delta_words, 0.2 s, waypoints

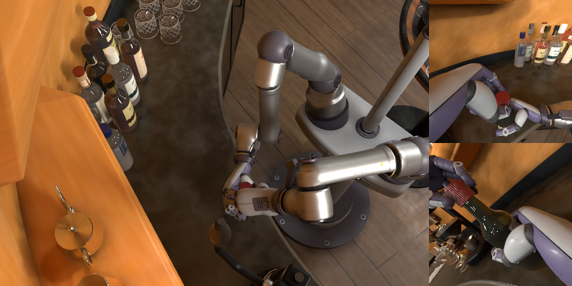R 83 1204 340, 45 18 -87, -89 1 -46, 31, tips 16 27 135, 25 77 137, 5 72 136, -15 82 133. L 65 1075 367, -11 86 49, 97 -1 23, 33, tips 18 -25 137, 25 -74 137, 6 -76 137, -11 -28 71. Camera 2199, -2 90 43, 100 2 0

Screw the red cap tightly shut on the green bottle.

R down 1 close 15t501526493i501486497m500492497r498495499 L right 1 ccw 17 open 8t499504500i501495501m500497500r500499510
